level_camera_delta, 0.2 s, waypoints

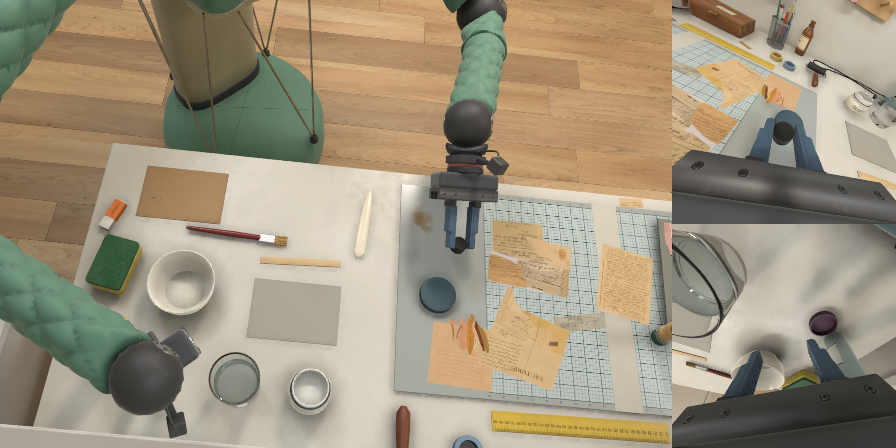R -203 940 190, -11 94 33, -80 11 -58, 62. L 288 934 396, -3 45 -89, -99 -16 -5, 27. Camera 1020, 7 91 41, 100 -7 0

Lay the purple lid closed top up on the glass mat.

R456518482496486508501 L504526502512500488497
